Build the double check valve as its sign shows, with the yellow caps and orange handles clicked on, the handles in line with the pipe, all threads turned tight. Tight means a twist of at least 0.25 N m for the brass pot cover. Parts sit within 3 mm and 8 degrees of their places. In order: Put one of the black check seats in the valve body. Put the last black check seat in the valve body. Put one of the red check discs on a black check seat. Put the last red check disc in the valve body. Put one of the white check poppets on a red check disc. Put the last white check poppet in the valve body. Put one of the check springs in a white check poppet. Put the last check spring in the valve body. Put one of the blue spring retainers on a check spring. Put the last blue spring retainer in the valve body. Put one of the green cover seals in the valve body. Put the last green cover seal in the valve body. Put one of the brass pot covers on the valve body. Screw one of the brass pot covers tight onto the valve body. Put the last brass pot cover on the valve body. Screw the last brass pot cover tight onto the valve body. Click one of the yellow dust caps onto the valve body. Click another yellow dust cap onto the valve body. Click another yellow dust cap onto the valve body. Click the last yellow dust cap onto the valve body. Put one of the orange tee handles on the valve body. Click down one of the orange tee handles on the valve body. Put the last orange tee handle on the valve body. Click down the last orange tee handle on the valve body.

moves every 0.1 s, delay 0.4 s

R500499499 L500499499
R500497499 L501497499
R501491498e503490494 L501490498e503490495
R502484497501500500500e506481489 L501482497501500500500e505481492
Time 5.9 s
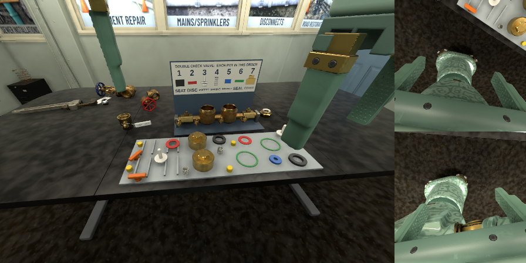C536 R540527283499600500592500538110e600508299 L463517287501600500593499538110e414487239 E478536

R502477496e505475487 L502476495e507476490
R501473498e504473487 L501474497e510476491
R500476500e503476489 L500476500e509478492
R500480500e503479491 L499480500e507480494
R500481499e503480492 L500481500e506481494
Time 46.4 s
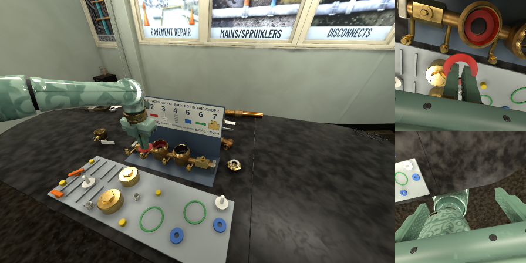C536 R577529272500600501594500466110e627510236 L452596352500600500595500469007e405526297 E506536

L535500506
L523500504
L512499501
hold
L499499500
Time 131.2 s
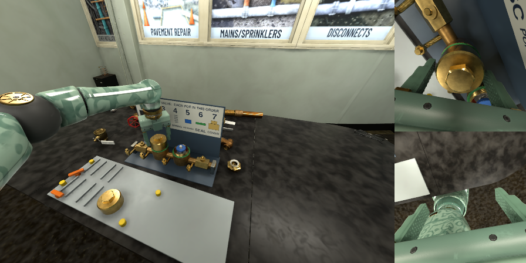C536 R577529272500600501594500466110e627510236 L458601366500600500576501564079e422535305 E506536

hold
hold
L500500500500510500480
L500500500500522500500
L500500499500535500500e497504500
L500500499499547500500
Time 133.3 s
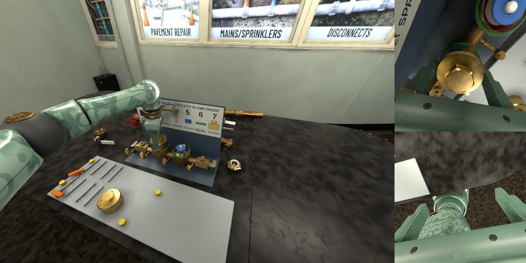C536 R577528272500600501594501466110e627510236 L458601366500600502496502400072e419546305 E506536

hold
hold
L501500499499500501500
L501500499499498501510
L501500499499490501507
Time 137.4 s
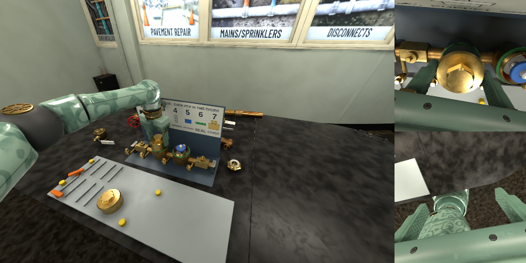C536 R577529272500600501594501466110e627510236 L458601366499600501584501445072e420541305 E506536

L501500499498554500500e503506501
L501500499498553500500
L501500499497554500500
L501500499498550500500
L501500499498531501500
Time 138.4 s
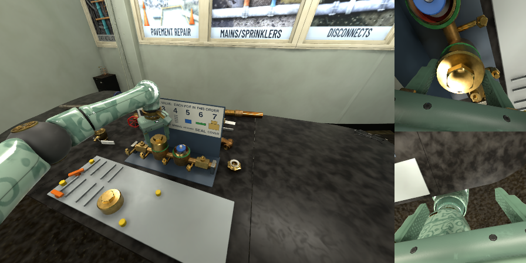C536 R577529272500600501594500466110e627510236 L458601366501600501420501440072e420551305 E506536

L501499499499464501500
L500499499500452501500
L499499499500447501500e499489500
L499500499500446500500
L499499500501447500500
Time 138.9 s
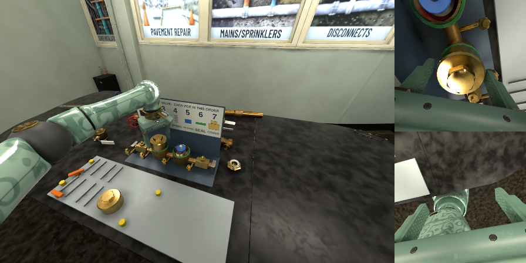C536 R577529272500600501594501466110e627510236 L458601366501600500435501424080e420550305 E506536

L500499500500446501500
L500499499500446501500
L500499499501446500500e500488500
L499499500501446500500
L500499500500447500500
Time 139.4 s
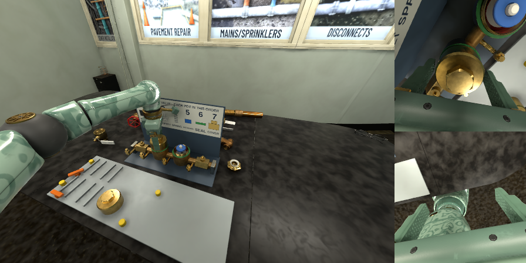C536 R577528272500600501594500466110e627510236 L458601366500600500529500404080e420545305 E506536

L500499499500447500500
L500499499501447500500
L500499499501446500500
L500499500500447500500e505489500
L500500500500446500500
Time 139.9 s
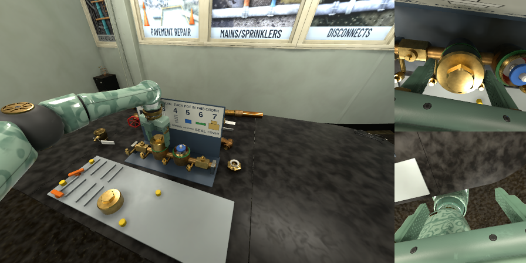C536 R577529272500600501594500466110e627510236 L458601366500600500595500467080e421540305 E506536

L499499499501450500500
L500499499501469500500
L500499499500490500500
hold
L500499500
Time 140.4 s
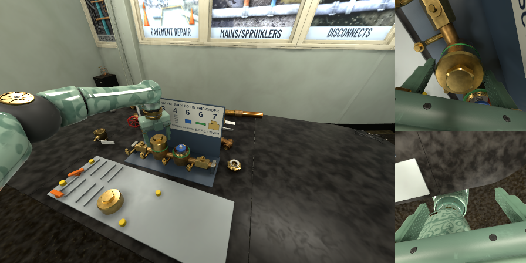C536 R577529272500600501594501466110e627510236 L458601366500600500576500564080e422535305 E506536

L500499500500502500480
L500500500500509500500
L500500499500520500500
L500500499500535500500
L500500499499548500500
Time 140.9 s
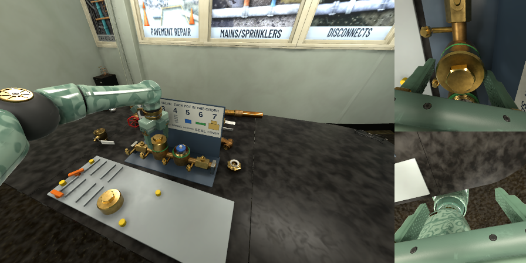C536 R577529272500600501594501466110e627510236 L458601366500600500556500583080e422534305 E506536

L500500499499553500500e499508501
L500500499499553500500
L500500499499554500500
L500500499499554500500
L500500499499554500500
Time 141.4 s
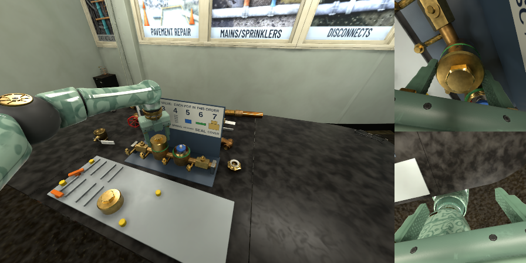C536 R577529272500600501594500466110e627510236 L459601366500600501590500544072e421537305 E506536

L501500499499554500500e501507501
L501500499499553500500
L501500499499554500500
L501500499499554499500
L501500499498554499500
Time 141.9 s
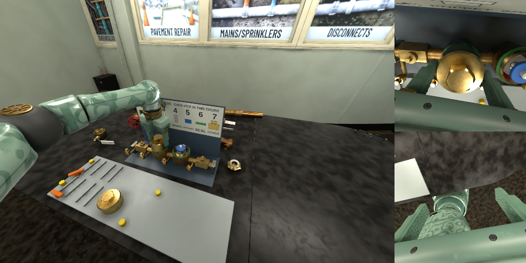C536 R577528272500600501594501466110e627510236 L458601366500600501584501445072e420542305 E506536

L501500499498554499500
L501500499498553500500e503506501
L501500499498553500500
L501500499498550500500
L501500499498531500500
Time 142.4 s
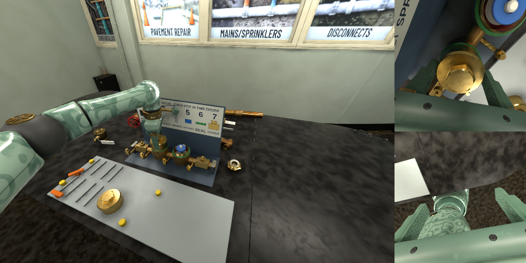C536 R577528272500600501594501466110e627510236 L458601366500600501495501400072e419547305 E506536

hold
L501500499499501501500
hold
L501500499499498501510
L501500499499490501508
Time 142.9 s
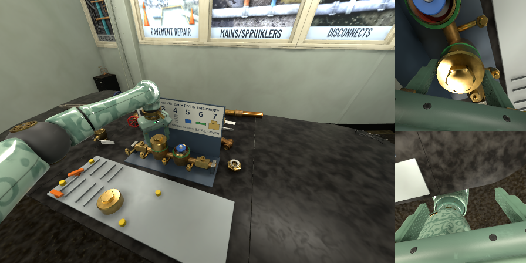C536 R577528272500600501594500466110e627509236 L458601366501600501420501440072e419551305 E506536

L501500499499480501500
L500499499499465501500
L499499499500452501500
L499499499500447500500e500489501
L500499499500446500500
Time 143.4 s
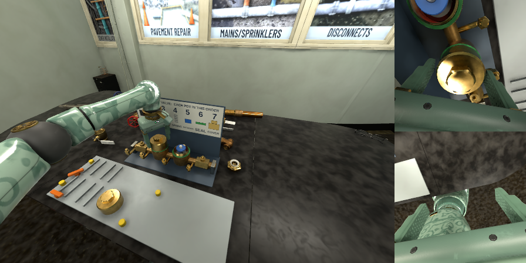C536 R577528272500600501594501466110e627509236 L458601366501600501426501433080e419551305 E506536

L500499500501446501500
L500500500501446500500
L500499500500447500500
L499499499500446500500
L500499499501446500500e501489501
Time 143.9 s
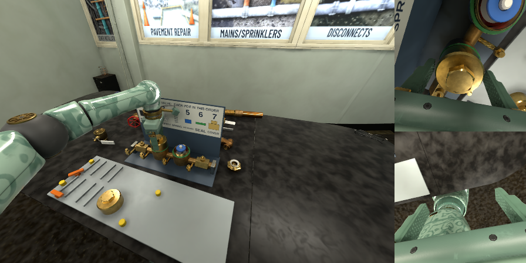C536 R577528272500600501594500466110e627510236 L459601366500600500509500400080e420546305 E506536

L500499499500447500500
L500499499500447500500
L499499500500446501500
L499499500500446501500
L500499499501447500500e502488499
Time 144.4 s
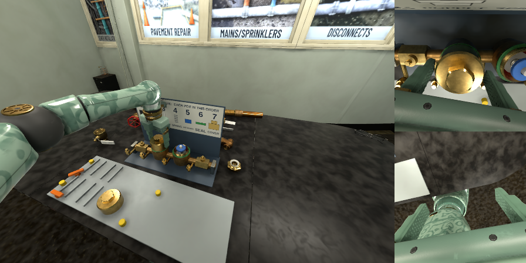C536 R577528272500600501594500466110e627510236 L459601366500600500590500457080e420542305 E506536

L500500499501446500500
L500499500501450500500
L500499500500470500500
L500499499500490500500
hold
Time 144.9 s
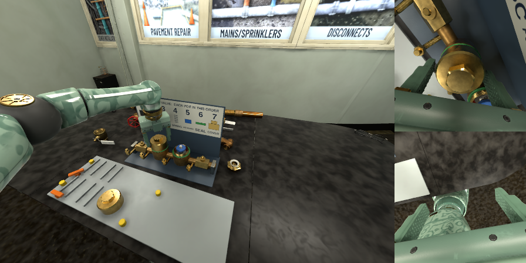C536 R577529272500600501594500466110e627510236 L458601366500600500583500556080e422537305 E506536

hold
L500500500500510500480
L500500500500521500500
L500500499500535500500
L500500499499548500500
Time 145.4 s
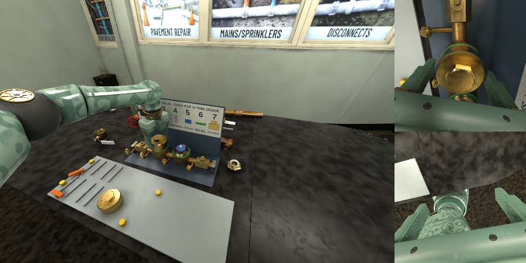C536 R577529272500600501594500466110e627510236 L458601366500600500556500583080e422534305 E506536

L500500499499553500500e498506500
L500500499499554500500
L500500499499553500500
L500500499499553500500
L500500499499554500500
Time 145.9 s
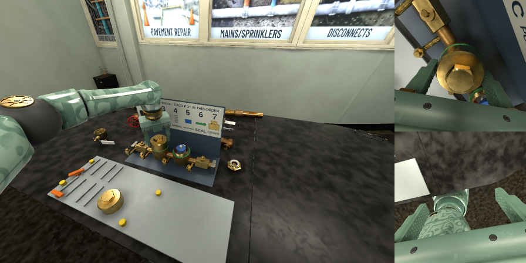C536 R577529272500600501594500466110e627510236 L459601366500600500594500534072e421537305 E506536

L501500499499554499500
L501500499499554499500
L501500499499554499500e500507500
L501500499498554499500
L501500499498553499500
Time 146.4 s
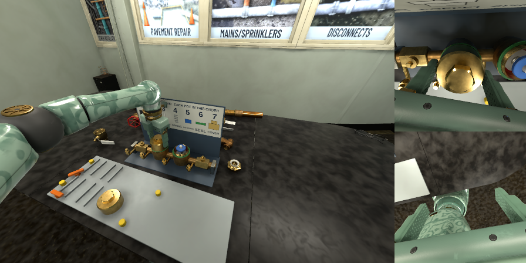C536 R577528272500600501594501466110e627510236 L458601366500600501577501437072e420542305 E506536

L501500499498553499500
L501500499498554500500
L501500499499555500500
L500500499499554500500
L501500499499536500500
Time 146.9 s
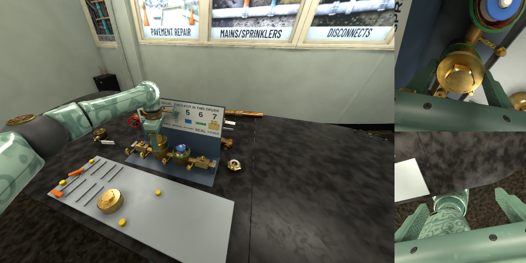C536 R577529272500600501594500466110e627510236 L458602366500600501476501403072e419548305 E506536

L501500499499514500500
hold
hold
L501500499500505501512
hold
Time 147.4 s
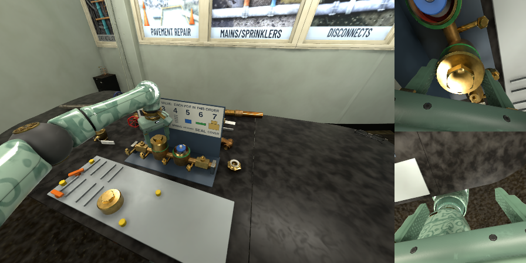C536 R577529272500600501594501466110e627510236 L458602366501600500422501437073e420551305 E506536

L500499500
hold
hold
hold
L500485499e499488501
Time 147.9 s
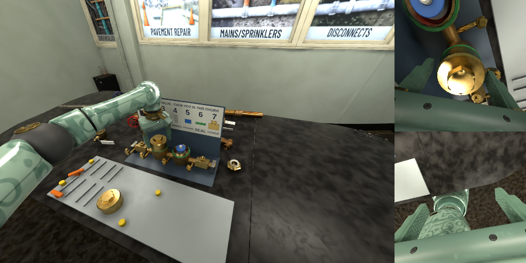C536 R577529272500600501594501466110e627510236 L459602366500600500420500441084e420552305 E506536

L498470497500499500500
L491466486500494500500
L484470473500489500500
L478483463500486500500
L475496456499486500500
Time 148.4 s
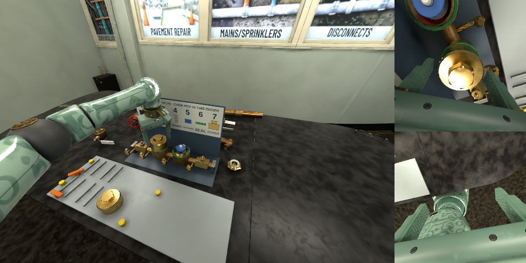C536 R577528272500600501594500466110e627509236 L458597366500600500419500441084e420549305 E506536

L474504455499486500500
L474509454499486500500
L475513455499486499500
L475516456498486499500
L475520457498486500500
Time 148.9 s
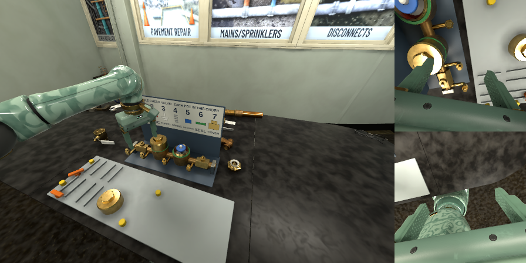C536 R577528272500600501594501466110e627510236 L448587348500600501434501425084e402542297 E506536

L476522459499487500500
L478524461499486500500
L481523466499487500500
L487520476499492500500
L493516486
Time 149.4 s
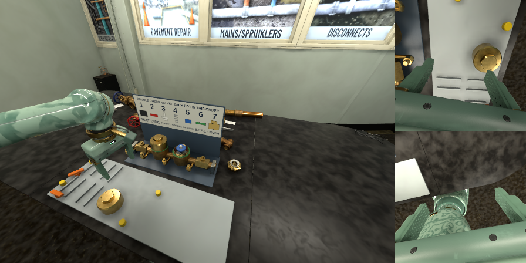C536 R577528272500600501594501466110e627510236 L435596324500600501456501410084e381544280 E506536

L497509494
hold
hold
hold
L498503501
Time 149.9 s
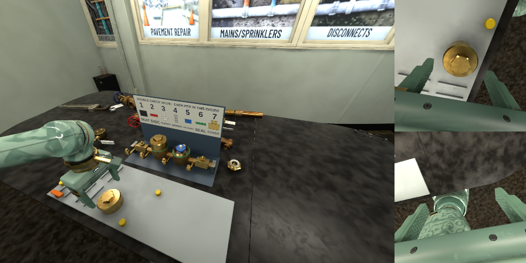C536 R577528272500600501594501466110e627510236 L427607311500600500470500405084e371548267 E506536

L496508501
L497516500
L499522500
L500521499
L501516499
L501511500
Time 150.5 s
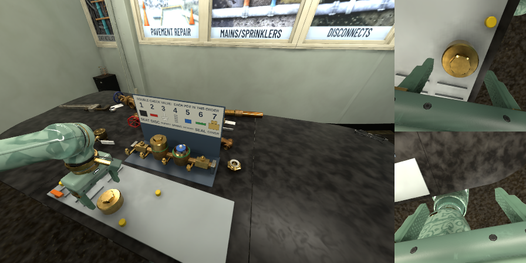C536 R577528272500600501594501466110e627510236 L426609311500600500469500405084e371549266 E506536

L500508500
hold
L500501499
hold
hold
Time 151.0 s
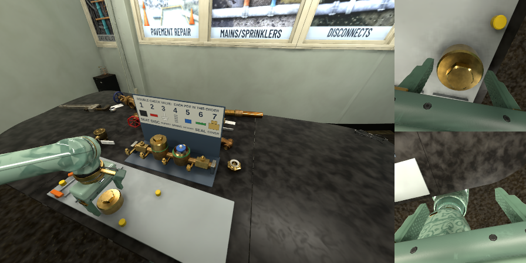C536 R577528272500600501594501466110e627510236 L426619312500600500469500405084e371552267 E506536

L500499500500500500475
hold
hold
hold
hold
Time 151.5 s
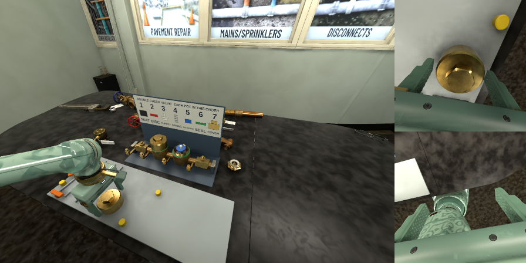C536 R577528272500600501594501466110e627510236 L426620312500600500469500405084e371553267 E506536

hold
L500483500
L502466501501499500500
L507454505501492500500
L513449510500485500500e508480515
L522453518500483501500e517478527
L530460525500483501500e524479534
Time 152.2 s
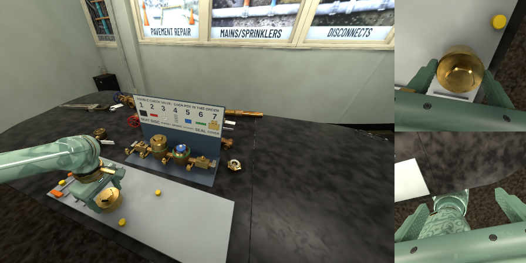C536 R577528272500600501594500466110e627509236 L426613312500600500470500405072e371550266 E506536

L536469529500482500500
L539476531501482500500
L540481532501482500500
L541483532501482500500
L542486532501482500500
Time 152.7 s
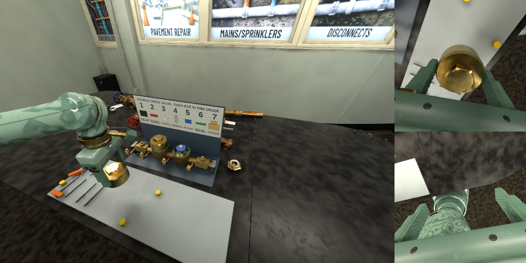C536 R577529272500600501594500466110e627510236 L438593321500600500498500400072e378542277 E506536

L543489533501482500500
L543493534501482500500
L542497533502483500500
L540502532502482500500
L536508528502483500500
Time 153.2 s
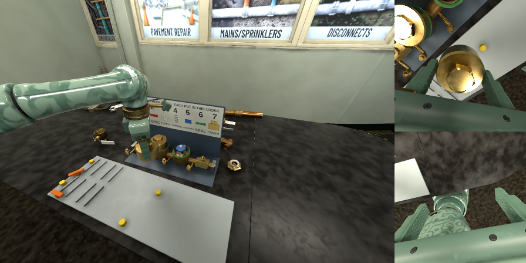C536 R577529272500600501594500466110e627510236 L463584341500600499536499407072e406532298 E506536

L524512519501490499500
L512514510
L503508504501500500500
L500502500
hold
